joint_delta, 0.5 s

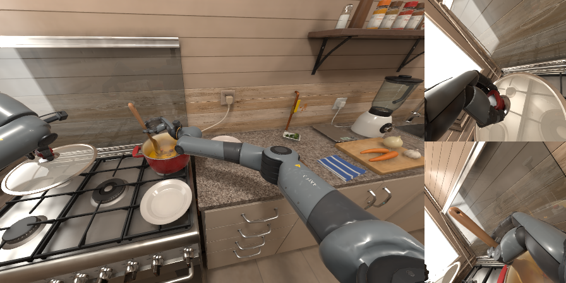R joints 74 31 -73 68 77 8 76, 761 119 209, 5 98 -17, 97 -1 25, 15, tips 17 31 123, 25 62 124, 6 61 124, -14 60 121. L joints 53 77 -40 101 47 -90 74, 646 427 216, 9 9 -99, -71 -69 -12, 28, tips 17 -22 123, 26 -69 124, 6 -63 123, -14 -62 121. Torso joints 646. Base. Head -15 34. Camera 137 -22 520, 80 -22 -56, -26 -97 0

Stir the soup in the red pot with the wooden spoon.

R544480390426464583616485t503523492i499486495m500493497r500496498 L501501502502501498500485t503475494i499517496m500511495r500500500 B500500500 E500500
